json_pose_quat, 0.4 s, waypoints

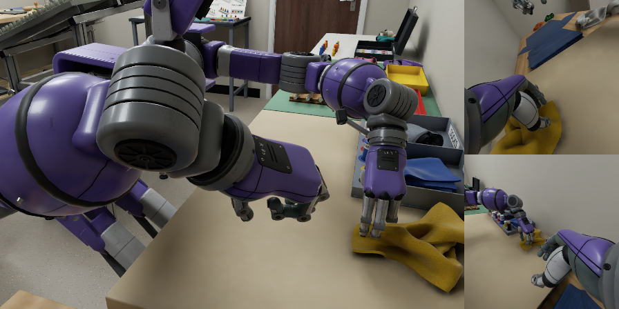R 465 -418 203, -14 40 -90, 86 49 9, 40, tips 15 19 125, 24 74 125, 6 74 125, -10 40 66. L 590 -186 48, 0 -3 -100, -10 99 -3, 27, tips 15 -25 124, 23 -68 125, 6 -68 125, -10 -40 66. Base. Camera 544 -778 455, -30 84 -45, 94 33 0
{"right": {"position": [0.465, -0.418, 0.203], "rotation": [0.165, -0.481, -0.849, -0.145], "gripper": 0.040, "thumb": [0.015, 0.019, 0.125], "index": [0.024, 0.074, 0.125], "middle": [0.006, 0.074, 0.125], "ring": [-0.010, 0.040, 0.066]}, "left": {"position": [0.590, -0.186, 0.048], "rotation": [0.001, 0.050, -0.999, 0.013], "gripper": 0.027, "thumb": [0.015, -0.025, 0.124], "index": [0.023, -0.068, 0.125], "middle": [0.006, -0.068, 0.125], "ring": [-0.010, -0.040, 0.066]}, "base": [0.000, 0.000, 0.000]}

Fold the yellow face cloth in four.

{"right": {"gripper": 0.041, "index": [0.024, 0.074, 0.126], "middle": [0.006, 0.075, 0.125]}, "left": {"position": [0.590, -0.187, 0.043], "thumb": [0.015, -0.026, 0.124], "index": [0.023, -0.067, 0.125], "middle": [0.006, -0.067, 0.125]}}
